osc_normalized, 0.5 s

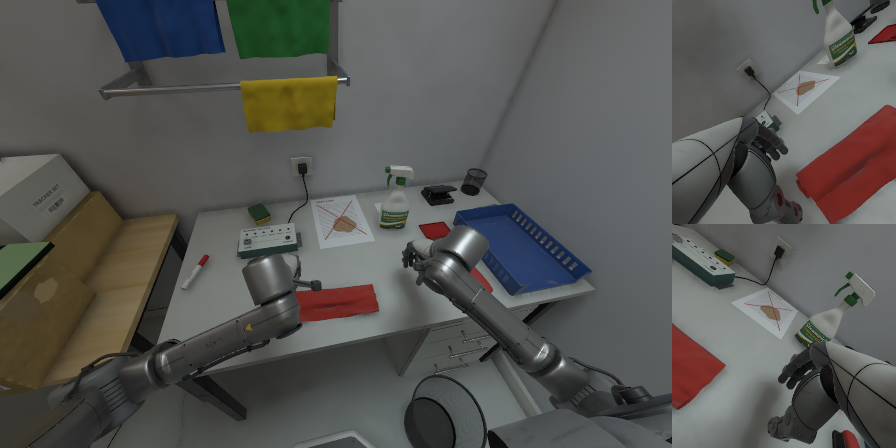R 508 -323 822, -5 0 -100, 100 -1 -5, 49, tips 13 19 135, 24 84 136, 6 84 135, -11 84 131. L 520 20 832, 0 0 -100, -99 14 0, 69, tips 12 -8 134, 25 -94 135, 6 -94 135, -11 -94 132. Base. Head -11 43. Camera 136 -18 1412, 72 -14 -68, -20 -98 0

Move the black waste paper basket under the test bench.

[-0.526, -0.274, 0.094, -0.003, -0.055, -0.058, 0.06, 0.000, 0.000, 0.000, 0.000, 0.000, 0.000, 0.000, 0.000, 0.000, 0.000, 0.000, 0.000, 0.000, 0.000, 0.000, 0.000, 0.000, 0.000, -0.33, 0.000, 0.000, 0.000, 0.000, 0.000, 0.000, 0.000, 0.000, 0.000, 0.000, 0.000, 0.000, 0.000, 0.000, 0.000, 0.000, 0.000]
